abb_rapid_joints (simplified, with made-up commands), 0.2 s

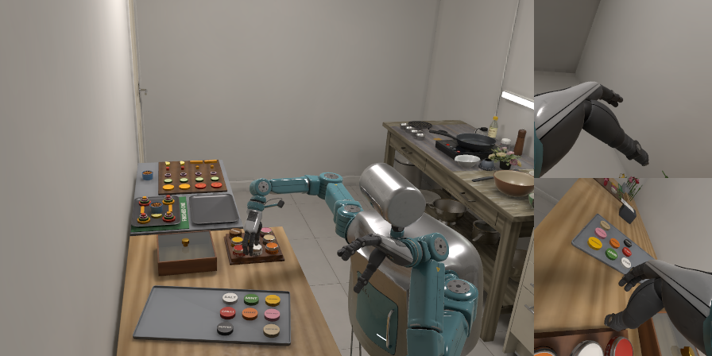R joints 103 114 -87 110 119 -70 -53, 335 -494 95, 0 -1 -100, 71 70 -1, 60, tips 15 9 124, 24 84 125, 6 84 125. L joints 94 36 -16 144 24 -115 38, 455 260 468, 88 9 -46, -45 -8 -89, 96, tips 15 12 123, 21 -106 124, 4 -106 125. Torso joints 216. Base. Camera 1036 1012 1059, -41 -83 -38, -90 44 3
T_ROB_R: MoveAbsJ [103.4,114.4,-87.2,110.2,119.0,-70.0,-52.9], v10, fine, tool0;
T_ROB_R: g_MoveTo 60.2;
T_ROB_R: Set_thumb [15.1,9.0,124.2];
T_ROB_R: Set_index [23.7,84.1,125.3];
T_ROB_R: Set_middle [6.4,84.2,125.0];
T_ROB_L: MoveAbsJ [94.2,35.8,-15.5,143.5,23.6,-115.4,38.0], v10, fine, tool0;
T_ROB_L: g_MoveTo 96.0;
T_ROB_L: Set_thumb [15.2,12.0,123.1];
T_ROB_L: Set_index [21.2,-105.7,124.2];
T_ROB_L: Set_middle [4.1,-106.2,125.3];
Set_torso [215.6];
Set_base [0.0,0.0,0.0];

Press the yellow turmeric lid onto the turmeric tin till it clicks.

T_ROB_R: MoveAbsJ [105.0,111.5,-89.0,117.9,118.0,-68.5,-49.3], v300, fine, tool0;
T_ROB_R: g_MoveTo 60.3;
T_ROB_R: Set_thumb [15.5,9.1,124.5];
T_ROB_R: Set_index [23.7,84.3,125.3];
T_ROB_R: Set_middle [6.4,84.4,125.0];
T_ROB_L: MoveAbsJ [93.3,36.0,-15.5,143.8,23.3,-114.9,38.2], v20, fine, tool0;
Set_torso [217.8];
Set_base [0.1,0.0,0.0];
